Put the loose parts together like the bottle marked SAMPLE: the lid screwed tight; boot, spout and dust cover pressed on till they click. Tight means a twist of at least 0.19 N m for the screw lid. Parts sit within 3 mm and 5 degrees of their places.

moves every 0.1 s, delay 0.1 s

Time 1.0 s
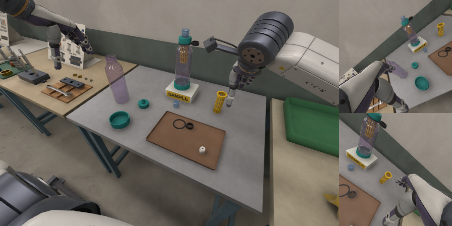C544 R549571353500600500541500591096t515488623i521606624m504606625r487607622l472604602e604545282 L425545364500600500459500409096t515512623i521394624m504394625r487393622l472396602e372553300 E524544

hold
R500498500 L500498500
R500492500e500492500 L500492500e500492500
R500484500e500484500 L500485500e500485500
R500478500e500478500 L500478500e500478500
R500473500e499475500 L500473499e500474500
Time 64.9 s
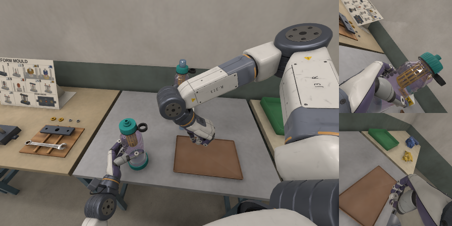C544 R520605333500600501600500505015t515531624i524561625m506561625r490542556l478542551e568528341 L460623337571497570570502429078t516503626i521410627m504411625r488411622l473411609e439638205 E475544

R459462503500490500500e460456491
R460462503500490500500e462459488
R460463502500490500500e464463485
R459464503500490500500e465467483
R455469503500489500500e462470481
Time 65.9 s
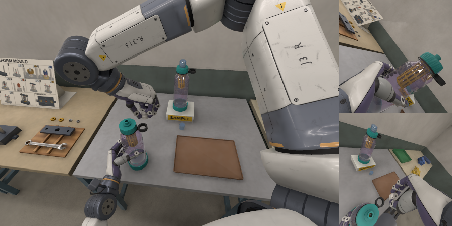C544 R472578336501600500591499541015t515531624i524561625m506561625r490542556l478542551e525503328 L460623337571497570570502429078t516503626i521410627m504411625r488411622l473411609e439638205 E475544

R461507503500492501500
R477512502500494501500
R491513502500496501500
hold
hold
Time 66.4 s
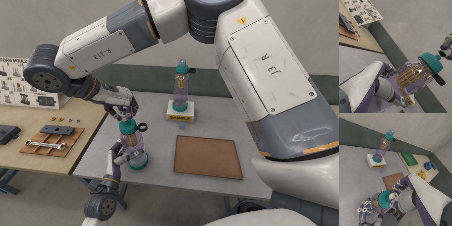C544 R461582337500600500587500550015t515531624i524561625m506561625r490542556l478542551e515507327 L460623337571497570570502429078t516503626i521410627m504411625r488411622l473411609e439638205 E475544

R500500500
hold
R500502500
R500504501500500499500
R500506501
R500506501
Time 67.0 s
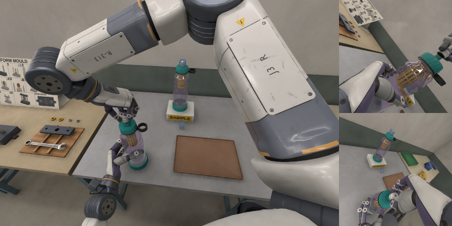C544 R461583337501600500587499550015t515531624i524561625m506561625r490542556l478542551e515508327 L460623337571497570570502429078t516503626i521410627m504411625r488411622l473411609e439638205 E475544

R500506501
R500506501
R500506500
R500506500
R500507500
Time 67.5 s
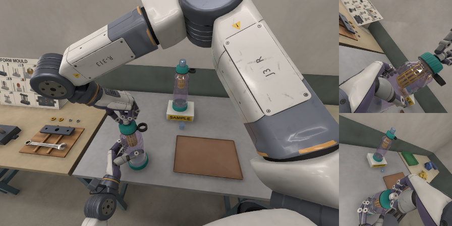C544 R461586337501600500587499550015t515531624i524561625m506561625r490542556l478542551e514509328 L460623337571497570570502429078t516503626i521410627m504411625r488411622l473411609e439638205 E475544

hold
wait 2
R499501501
R499499500t503521493i497487496r500501499
R500498500
R500499500
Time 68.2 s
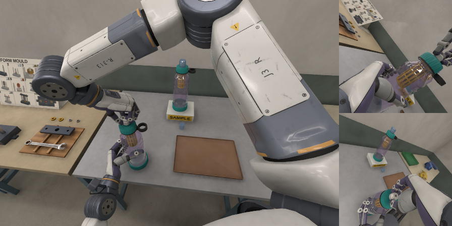C544 R461586337501600500587499550015t515531624i524561626m506561625r490543556l478542551e514509328 L460623337571497570570502429078t516503626i521410627m504411625r488411622l473411609e439638205 E475544

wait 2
Rt501511497i499493498m500495498
R499500500501499500500t500501500i501500500m500499500
Rt500498500i500502500m500502500
R500500500500500500500t500496500i499504500m500504500
Rt500490499i499511499m500510499r500499502l500499501 Li499510500m500510499r501506500
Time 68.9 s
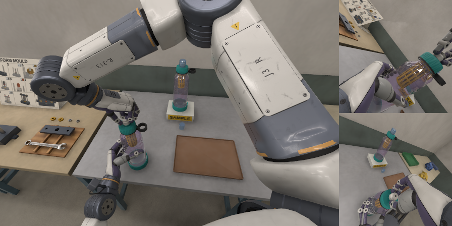C544 R461586337501600501586499551020t515528624i523564626m506564625r490543556l478542551e514509328 L460623337571497570570502429078t516503626i521410627m505411625r488411622l473411609e439638205 E475544

Rt500492500i500512499m500510500r500497503l501498505
Rt500495500i501507499m500506500r500498506l500499503
R499499501t500496500i501505500m500505500r500499504l501498503
R500489501500501500500t500494500i500504500m500506500l501498503
R500480502500502500500r500500502
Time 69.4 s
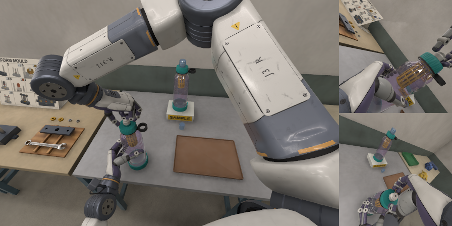C544 R461585337501600501587499550043t515518624i524576625m506576625r490540562l479539556e514509328 L460623337571497570570502429078t516503626i521410627m504411626r488411622l473411609e439638205 E475544

R501479512500504500500r500500502
R503487524500505500500r500500502l500500502
R505506536500505500500r500500502
R508523544500505500500r500500502e503517513
R511533546500505500500r500500502l500501501e503521515
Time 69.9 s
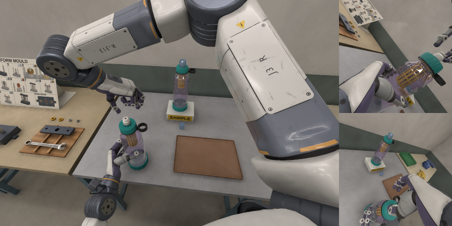C544 R463583350501600500590499543048t515515624i523578625m506578625r490540565l479538559e517511330 L460623337571497570570502429078t516503626i521410627m504411626r488411622l473411609e439638205 E475544

R515535544500505501500e506522515
R522537539500505501500
R529537534500505500500
R535537528500505500500e526526519
R538537523501505500500e530527519
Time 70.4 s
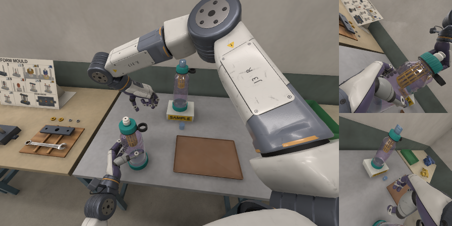C544 R476602370501600499594500534048t515515624i523578625m506578625r490540566l478539560e524524339 L460623337571497570570502429078t516503626i521410627m504411626r488410622l473411609e439638205 E475544

R540537520501505500500e529521514
R541536519500505500500
R540536519500505500500
R540536519500504500500e530526510
R541537519500504500500e530529509
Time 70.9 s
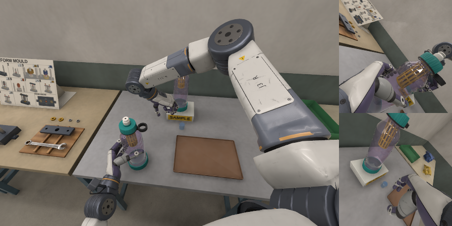C544 R497621380501600500597500526048t515515624i523578625m506578625r490540566l478539560e539535345 L460623337571497570570502429078t516503626i521410627m504411626r488411622l473411609e439638205 E475544

R541536519500505500500e530533507
R538536518501505500500e525528504
R533535516501505500500e519525502
R520529510e511522501
R508522504500502500500e505522501
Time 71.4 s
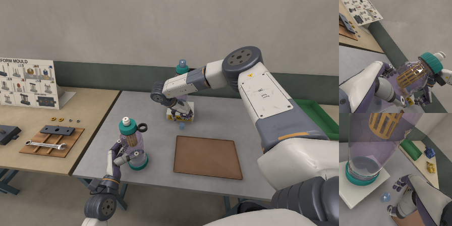C544 R514639388500600500598500518048t515515624i523578625m506578625r490540566l478539560e550550347 L460623337571497570570502429078t516503626i521410627m504411626r488411622l473411609e439638205 E475544

R502512501
R500505500
hold
hold
R500507501t500501500
R500513501t501505500i500498500m500498500r500500499l501500499
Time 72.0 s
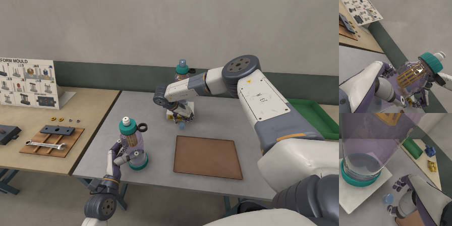C544 R515643388500600500599500517048t515515624i523578625m506578625r490540566l478539560e550554347 L460623337571497570570502429078t516503626i521410627m504411626r488410622l473411609e439638205 E475544

R500516500t500503500m500497500r499500500l501500500
R499514500t500504500i500498500r500500499
R500513500t500504500i500496500m500496500r500500501
R500511500i500496500m500495500
R500507500500500501500t500503500i500496500m500495500
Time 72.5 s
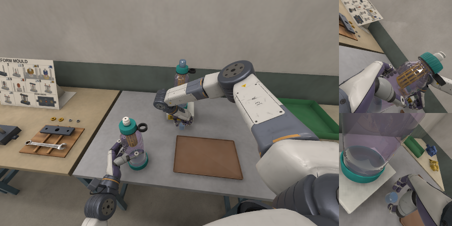C544 R515650388500600500599500517039t515521624i523574625m506574625r490540566l479539560e548558347 L460623337571497570570502429078t516503626i521410627m504411626r488410622l473411609e439638205 E475544

Rt500503500i500496500m500495500
Rt500503500i500496500m500495500
Rt500503500i500496500m500495500
Rt500501500i500496500m500498500
Rt500499500i500496500m500501500
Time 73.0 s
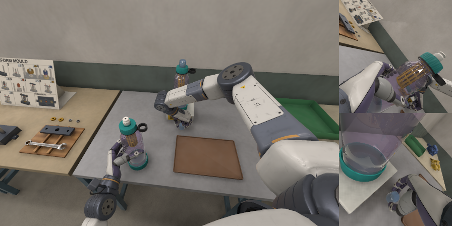C544 R515651388500600500599500517030t515523624i523568625m506567626r490540566l479539560e548558347 L460623337571497570570502429078t516503626i521410627m504411626r488410622l473411609e439638205 E475544

Rt500503499i500500499m500498499r500500499
Rt501510498i500498499m500495498r500500498l500500498
Rt501512497m500494498r500500497l500500497
Rt501510499i499496500r500500497
R499498500t500509498r500500497l501500497
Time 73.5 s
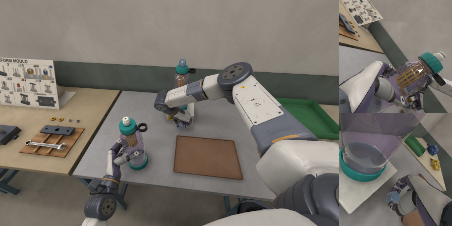C544 R515651388500600500599500517028t516525624i524568625m506567625r490540564l479539557e548558347 L460623337571497570570502429078t516503626i521410627m504411626r488410622l473411609e439638205 E475544

R499488500500499500500i499495499r500500497
R497475498500497500500t500510498r500500497l501501498
R490462491500495500500r500500497l500500498
R482456484500493500500l500500498
R477452479500493499500t500511498r500501497l500500498
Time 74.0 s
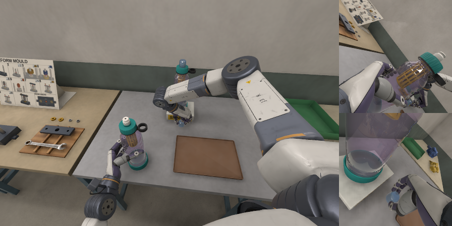C544 R512639386499600500597501522027t515525624i523568625m506567625r490540559l479540554e551549347 L460623337571497570570502429078t516503626i521410627m504411626r488410622l473411609e439638205 E475544

R476453477500493499500t500513497i500494499m500493498l500501498
R475453477500493500500
R474454477499493500500r499501499l500501499
R474454477499493500500t501513497l500501499
R474454477500493500500e488471494
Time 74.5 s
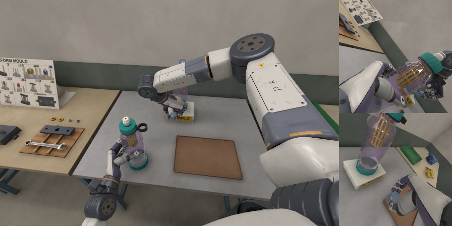C544 R499614374500600500594500535027t515525624i524567625m506566625r490541557l478541551e549536346 L460623337571497570570502429078t516503626i521410627m504411626r488410622l473411609e439638205 E475544

R475453477500493500500r500502499e483460489
R475454477499493499500e482460487
R474453477499493499500e481459483
R475454477499493500500e482462482
R474454476500492500500e481460478
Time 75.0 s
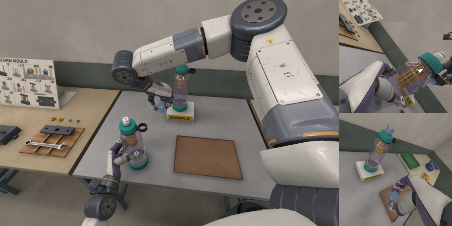C544 R486590361500600501588499547027t515525624i524567625m506566625r490543556l478541551e540515338 L460623337571497570570502429078t516503626i521410627m504411626r488411622l473411609e439638205 E475544

R472458474500492500500e479465477 Li500509500r499506500l501501500
R467468470500493500500e472468474
R463479466499493500500e468477477
R461491464499493500500e465489482
R464501467500493500500
